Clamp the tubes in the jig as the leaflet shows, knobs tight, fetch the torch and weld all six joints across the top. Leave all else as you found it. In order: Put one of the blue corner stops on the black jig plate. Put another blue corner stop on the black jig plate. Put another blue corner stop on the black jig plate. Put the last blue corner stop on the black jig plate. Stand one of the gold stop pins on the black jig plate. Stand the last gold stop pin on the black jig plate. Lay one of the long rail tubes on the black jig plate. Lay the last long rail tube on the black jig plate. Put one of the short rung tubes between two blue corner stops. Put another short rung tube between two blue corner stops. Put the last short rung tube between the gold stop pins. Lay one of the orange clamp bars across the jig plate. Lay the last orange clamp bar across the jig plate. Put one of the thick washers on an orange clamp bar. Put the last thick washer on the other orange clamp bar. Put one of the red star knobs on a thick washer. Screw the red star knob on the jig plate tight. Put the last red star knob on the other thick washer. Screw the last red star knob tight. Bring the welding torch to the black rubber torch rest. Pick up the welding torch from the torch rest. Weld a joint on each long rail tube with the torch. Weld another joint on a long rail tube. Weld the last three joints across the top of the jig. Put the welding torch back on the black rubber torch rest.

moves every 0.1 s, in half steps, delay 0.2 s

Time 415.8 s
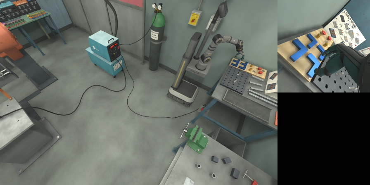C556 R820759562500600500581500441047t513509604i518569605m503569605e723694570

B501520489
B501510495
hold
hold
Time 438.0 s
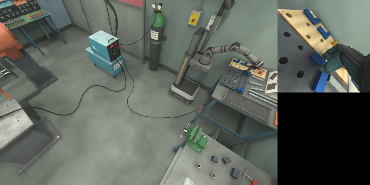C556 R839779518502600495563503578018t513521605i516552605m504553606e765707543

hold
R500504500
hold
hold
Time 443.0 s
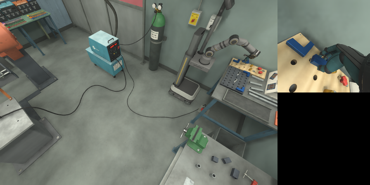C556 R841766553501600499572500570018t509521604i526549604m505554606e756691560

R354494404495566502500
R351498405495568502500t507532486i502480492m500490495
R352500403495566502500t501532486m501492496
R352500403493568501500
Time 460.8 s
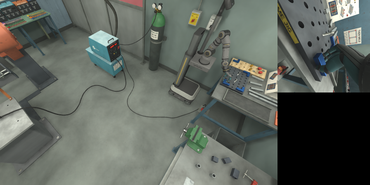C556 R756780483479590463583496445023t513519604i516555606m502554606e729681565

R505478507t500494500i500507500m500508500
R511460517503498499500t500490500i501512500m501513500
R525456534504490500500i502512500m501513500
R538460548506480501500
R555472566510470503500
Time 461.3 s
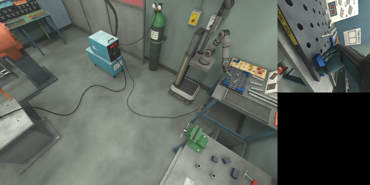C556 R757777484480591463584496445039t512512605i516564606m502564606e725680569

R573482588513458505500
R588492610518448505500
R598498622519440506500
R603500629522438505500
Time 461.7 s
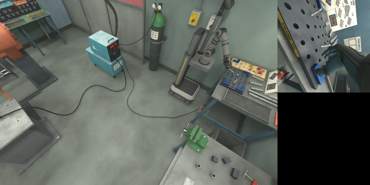C556 R764773493484592464590499457048t512509604i517569605m503570606e722680575

R604500630524436506500
R606500631524436506500
R608500632522436505500
R608500632522434505500
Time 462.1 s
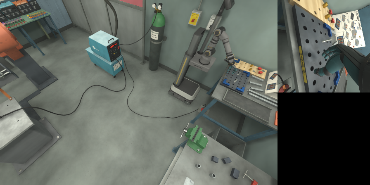C556 R782772514492595470599505491048t513509604i517569605m503570606e721680579

R608500632522434505500
R610498633523434504500
R610500633523436504500
R611498631523436504500
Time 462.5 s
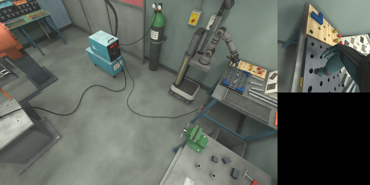C556 R798772535497598479596508526048t513509604i517569605m503570606e726680575

R611500631523436504500
R608500627523438504500
R598500617521442503500
R582504600517452502500
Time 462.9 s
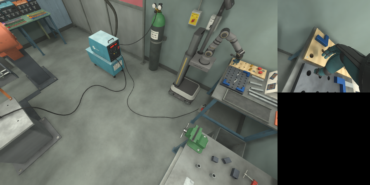C556 R815772555500599490582506557048t513509604i517569605m503570606e738682569

R559512571513466500500
R538518543509478500500
R520516522
hold
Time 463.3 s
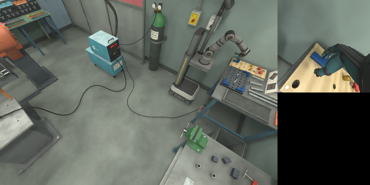C556 R828773570499600498565502576048t513509604i517569605m503570606e749686564

hold
hold
hold
hold
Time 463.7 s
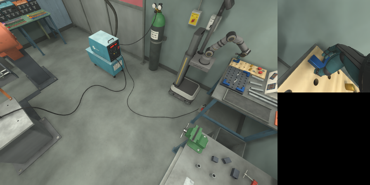C556 R829775572499600500562500578048t513509604i517569605m503570606e751687564

hold
R499498497
hold
R497498496
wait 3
R500512500t500503500i500498500m500498499
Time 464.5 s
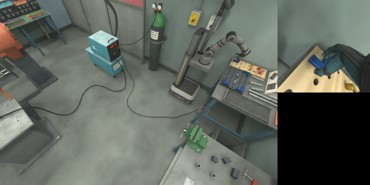C556 R829775572499600500562500578048t513509604i517569605m503570606e750687564

R502524501t500506500i500495500m500494500
R501534503501502498500
R499532502t500505500i500495500m500495500
R499522502t500504500i500495500m500494500
Rt500504500i500495500m500494500
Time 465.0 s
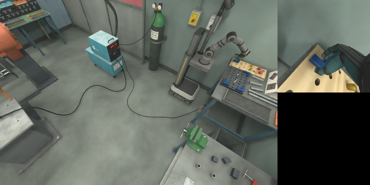C556 R829778572500600500563500578039t513513604i517565606m503565606e752688563

Rt500504500i500494500m500494500
Rt500504500i500494500m500494500
Rt500504500i500494500m500494500
Rt500504500i500494500m500494500
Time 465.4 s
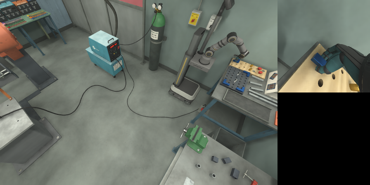C556 R829780573500600500563500578030t513517605i517560606m503559606e753688562

Rt500504500i500494500m500499500
Rt500506499i500496499m501497499
Rt501518495i500489496m501493497
R499500497t503529489i499482492m501489495
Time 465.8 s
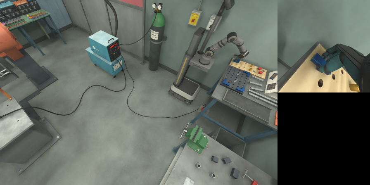C556 R829780573500600500563500578020t513521605i518554606m504554606e753688562

Rt503531487i499480491m500488495
R499496497t504532487i499479491m500487495
R499482497
R499464497500502500500
R497450494498512499500
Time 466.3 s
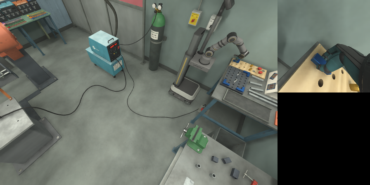C556 R829780573500600500563500578019t512522604i516553605m503554606e753688562

R494446490497524501500
R488460480496550503500
R485476473496572503500
R482488465496590503500
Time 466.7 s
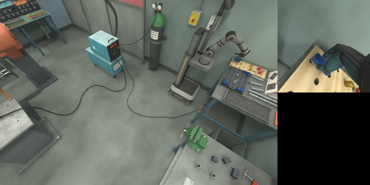C556 R829773571500600499571501571018t514522605i515553605m503553606e747685566

R480494462495598504500t501532486i502478491
R479496463495596504500
R481496464494592503500
R483496468495586502500
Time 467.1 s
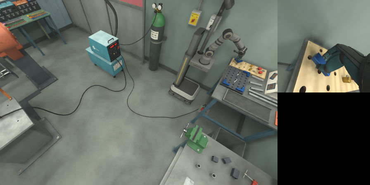C556 R826772567496600498594504535018t514522605i514553605m503552606e741683570

R486496472496582500500
R486496472496580500500
R485496469495584502500t500531486i503477490
R484496462494592503500
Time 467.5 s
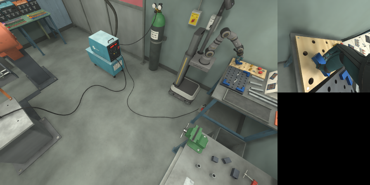C556 R823772562493600498599507489018t514522604i513553605m503552606e735681574

R485494457492600502500
R484496455492604502500i498480491
R483496456492606502500
R480498457491606504500
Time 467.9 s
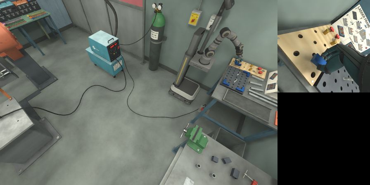C556 R820772556490600500579508439018t510522604i519552605m504554606e736681575

R480496457491606504500
R478498456493606505500t506531487i503479491m501487494
R477498458493606505500
R477498458494606506500
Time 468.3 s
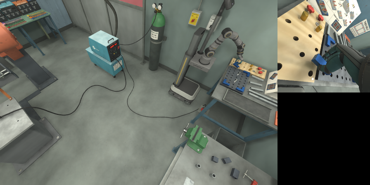C556 R817772550489599502534506406018t510522604i514553605m503554606e743683575

R476498460493604508500
R476498460494604506500
R477500462494596506500
R482500467495584504500
